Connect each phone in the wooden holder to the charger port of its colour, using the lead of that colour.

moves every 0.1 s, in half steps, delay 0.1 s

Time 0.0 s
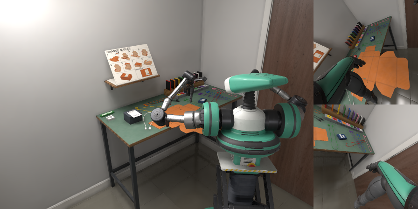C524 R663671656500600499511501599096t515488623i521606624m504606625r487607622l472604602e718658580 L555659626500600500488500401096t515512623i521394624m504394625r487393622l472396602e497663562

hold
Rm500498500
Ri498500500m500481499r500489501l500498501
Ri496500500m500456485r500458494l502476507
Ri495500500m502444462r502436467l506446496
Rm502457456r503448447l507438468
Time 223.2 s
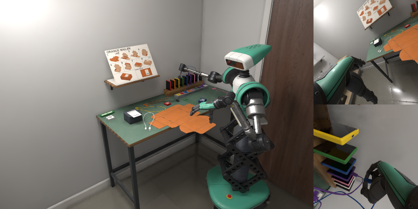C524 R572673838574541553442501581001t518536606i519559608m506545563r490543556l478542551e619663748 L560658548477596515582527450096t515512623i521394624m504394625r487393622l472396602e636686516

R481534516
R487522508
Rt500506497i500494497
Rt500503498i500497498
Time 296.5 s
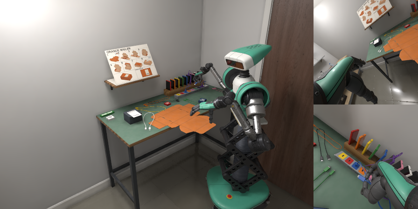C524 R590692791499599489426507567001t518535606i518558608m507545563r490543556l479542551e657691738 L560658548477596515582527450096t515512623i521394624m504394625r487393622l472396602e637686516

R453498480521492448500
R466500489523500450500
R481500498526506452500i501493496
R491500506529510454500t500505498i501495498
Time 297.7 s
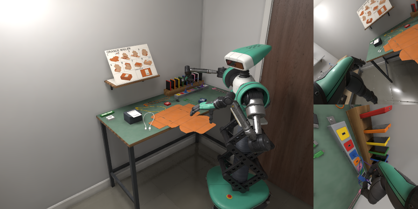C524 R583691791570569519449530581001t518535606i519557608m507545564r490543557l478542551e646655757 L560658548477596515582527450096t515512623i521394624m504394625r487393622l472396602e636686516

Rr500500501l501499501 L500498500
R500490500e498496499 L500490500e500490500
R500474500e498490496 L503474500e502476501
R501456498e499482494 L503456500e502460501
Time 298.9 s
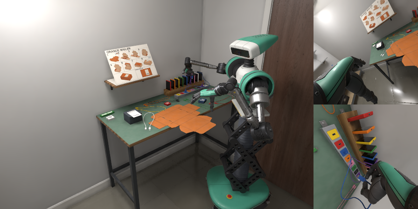C524 R583669791569569519449530581001t517535607i518557608m507544565r490543558l479541552e644643753 L560637548477596515582527450096t515512623i521394624m504394625r487393622l472396602e638663516

Re496502495
hold
hold
hold
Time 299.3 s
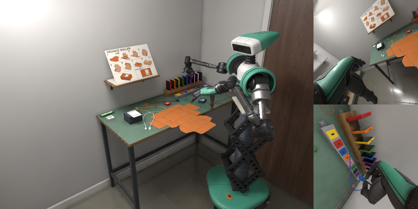C524 R583669791570569519449530581001t517535607i518557608m507545565r490543558l479541552e643643753 L560636548477596515582527450096t515512623i521394624m504394625r487393622l472396602e638663516

L500498500
B500499500
B501491500
B502478499
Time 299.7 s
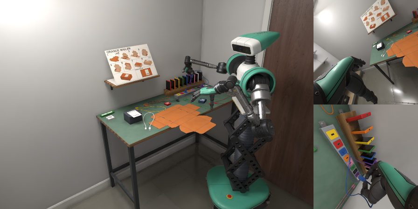C524 R583668791570569519449529581001t517535607i518557608m507545565r490543558l479541552e643643754 L560636549477596515582527450096t515512623i521394624m504394625r487393622l472396602e638663517

B503466499
R499510514498500499500 B504459499
B504459499
B503466499
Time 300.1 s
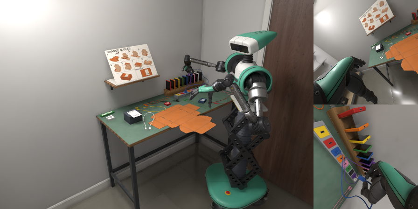C524 R582669806570569519449530581001t517535607i518557608m507545565r490543558l479541552e643643770 L559636564477596515582527449096t515512623i521394624m504394625r487393622l472396602e637663533

B501480499
R501488486
hold
hold
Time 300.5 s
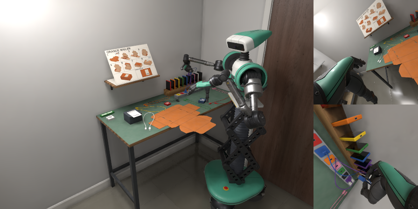C524 R583669814570569518449530581001t517535607i518557608m507545565r490543558l479541552e643643775 L559636572477596514582527449096t515512623i521394624m504394625r487393622l472396602e637663538

hold
hold
hold
hold
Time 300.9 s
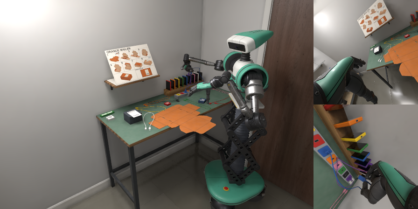C524 R582669813570569519449530581001t517535607i518557608m507545565r490543558l479541552e643643774 L559636571477596515582527449096t515512623i521394624m504394625r487393622l472396602e637663538

hold
hold
hold
hold
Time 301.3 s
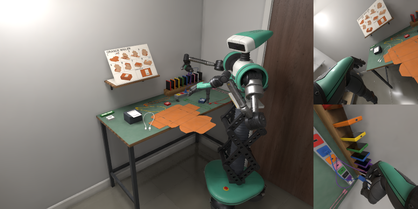C524 R583668813570569519449530581001t517535607i518557608m507545565r490543558l479541552e643643775 L559636571477596515582527449096t515512623i521394624m504394625r487393622l472396602e637663538

hold
hold
hold
R498498503
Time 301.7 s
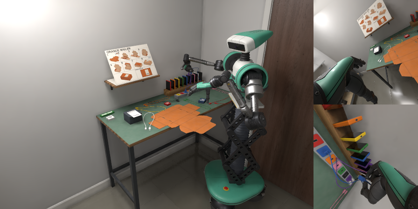C524 R583668813570569519449530581001t517535607i518557608m507545565r490543558l479541552e643643775 L559636571477596515582527449096t515512623i521394624m504394625r487393622l472396602e637663538

R488498526500500503500
R476498555499500504500
R467496580500500507500
R459498594501500508500t501505498
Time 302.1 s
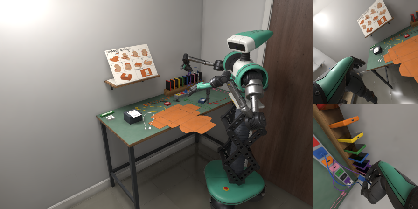C524 R579668821569570518449529581001t517535607i518557608m507545565r490543558l479541552e637642774 L559636571477596515582527449096t515512623i521394624m504394625r487393622l472396602e637663538

R459506587502498507500t501506497i501495497m500500499r500500499
R464518571501498506500t501507497i501494497l500501499
R473530550i501493496m500500498
R480536533t501508496
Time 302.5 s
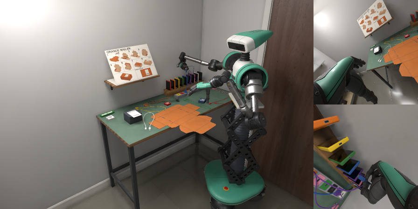C524 R571671838566573517448527581001t518535606i518557608m507545564r490543557l478541552e624640770 L559636571477596515582527449096t515512623i521394624m504394625r487393622l472396602e637663538

R487530520i502492496r499501499
R492520511
R496510505t500507496i501493496m500501500
Rt500505498i500496498
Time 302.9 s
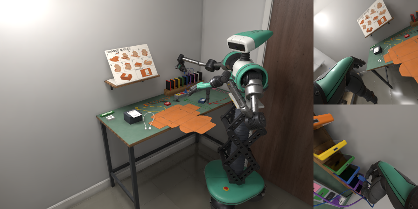C524 R569676841565573518447527581001t518535607i519557608m507545563r490543556l478542551e621640768 L559636571477596515582527449096t515512623i521394624m504394625r487393622l472396602e637663538

R500500500502500501500t500504498m500500501r500499500
Rr500499501l500499501
Rm500499502
Rr500500501
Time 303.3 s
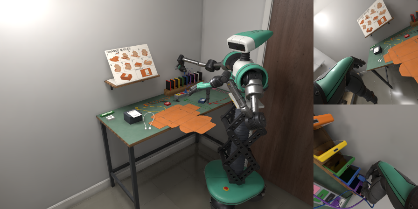C524 R569677841565574519447526581001t517535607i518557608m507545564r490542557l478541552e621640768 L559636571477596515582527449096t515512623i521394624m504394625r487393622l472396602e637663538

R500502497501510496500
R498504496503518492500
R495506494504522488500
R496506492504522488500l501500500
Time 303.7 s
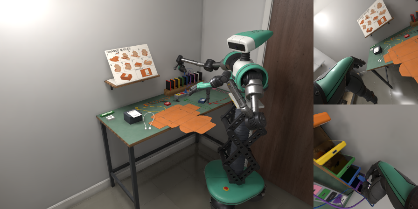C524 R569677841570570513457527586001t517535607i518557608m507544565r490542557l478541552e613637764 L559636571477596515582527449096t515512623i521394624m504394625r487393622l472396602e637663538

R498504493
R500502497501504498500
R502502501
hold
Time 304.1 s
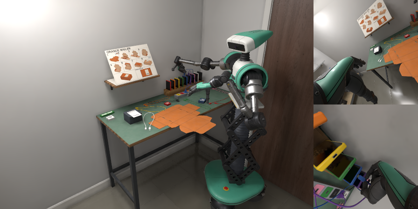C524 R569678840573568509464527589001t517535607i518557608m507544565r490543557l478541552e608634761 L559636571477596515582527449096t515512623i521394624m504394625r487393622l472396602e637663538

Rl500500501
hold
R500500500
R505502504
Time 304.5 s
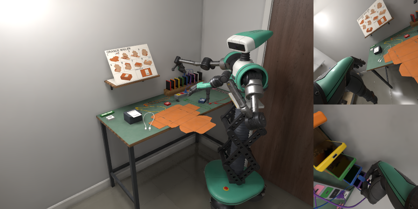C524 R568678840573568509463527589001t517535607i518557608m507544565r490543558l478541553e608634761 L559636571477596515582527449096t515512623i521394624m504394625r487393622l472396602e637663538

R507504508
R508506509
R506504505
R505502504
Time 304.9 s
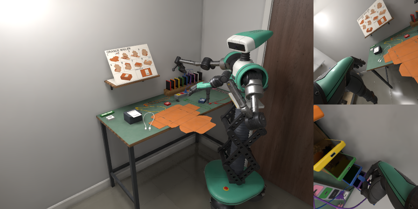C524 R570679841573568509463527589001t517535607i518557608m507544565r490543558l478541553e609634762 L559636571477596515582527449096t515512623i521394624m504394625r487393622l472396602e637663538

hold
R500500500
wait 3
R502502501
hold
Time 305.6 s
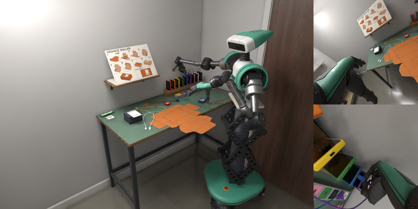C524 R570679841573568509463527589001t517535607i518557608m507544565r490543558l478541553e609634762 L559636571477596515582527449096t515512623i521394624m504394625r487393622l472396602e637663538

R502502501
hold
hold
hold
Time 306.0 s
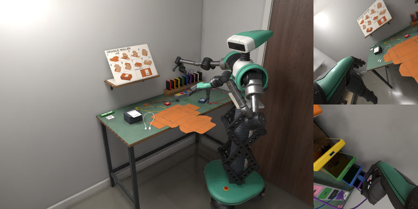C524 R570680842573568509463527589001t517535606i518557608m507544565r490543558l478541553e609634762 L559636571477596515582527449096t515512623i521394624m504394625r487393622l472396602e637663538

R500502500505500504500t501506497i501494497l501500499
R500504500510500507500t501508496i501493496m500500499r500500499
R500506500511500508500t502510495i502491495m500501499l500501499
R500506500511500508500t502511495i502490495m500501498l500501499
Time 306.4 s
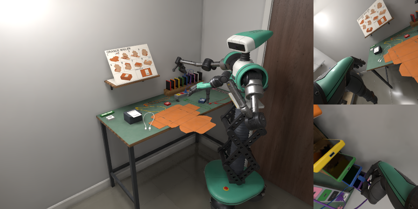C524 R570680842570570512462522590001t517535606i518557608m507544564r490542557l478541552e614639764 L559636571477596515582527449096t515512623i521394624m504394625r487393622l472396602e637663538

Rt502512494i502489494r500501499
Rt502513493i502488493
Rt503513493
hold
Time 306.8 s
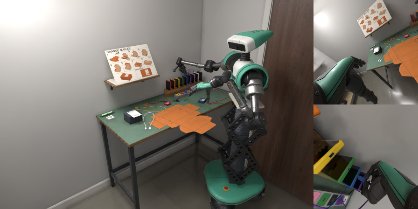C524 R570680842568572515462517591001t516535606i520557608m507545563r490543556l478542551e617641765 L559636571477596515582527449096t515512623i521394624m504394625r487393622l472396602e637663538

hold
R497504498500500500500
hold
Rt502516491i499486491
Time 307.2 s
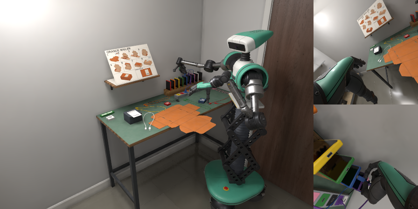C524 R571680842568572515462517591001t517535606i522557608m507545563r490543556l478542551e617641765 L559636571477596515582527449096t515512623i521394624m504394625r487393622l472396602e637663538

R497506498t503517490i500485490
R497508498t503518490
R497510498i502484490
R498510499
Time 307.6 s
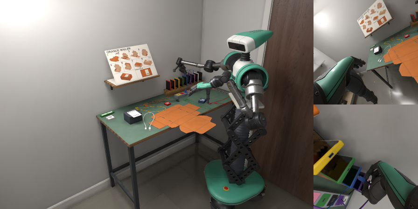C524 R570680842568572515462517591001t515535606i519556607m507545563r490543556l478542551e617641765 L559636571477596515582528449096t515512623i521394624m504394625r487393622l472396602e637663538

hold
R497510500
hold
hold
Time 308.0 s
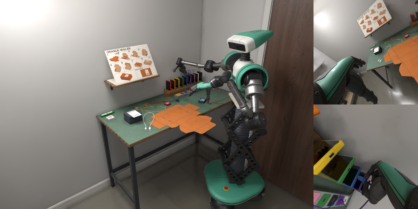C524 R570681842568572515462516591001t515535607i519556607m507545563r490543556l478542551e617641765 L559636571477596515582528449096t515512623i521394624m504394625r487393622l472396602e637663538

R496514499t505520488i504483489
R496516499t505521486i504482487
R496520499t506522486i504481487
R494524501
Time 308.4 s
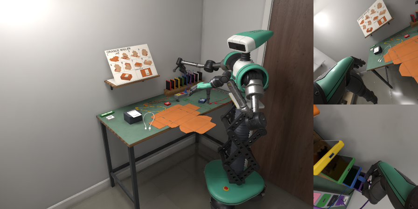C524 R570681842568572516462516591000t514535606i519556607m507545563r490543556l478542551e616641765 L559636570477596515582528449096t515512623i521394624m504394625r487393622l472396602e637663538

hold
hold
R492522497
hold
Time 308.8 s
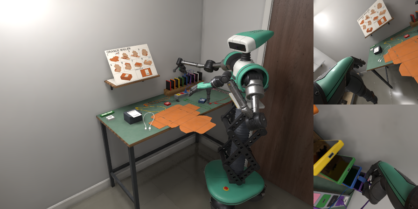C524 R571681842568572516462516591000t514536606i519556607m507545563r490543556l478542551e616641765 L560636570477596515582528449096t515512623i521394624m504394625r487393622l472396602e637663538

hold
hold
R490522497
hold
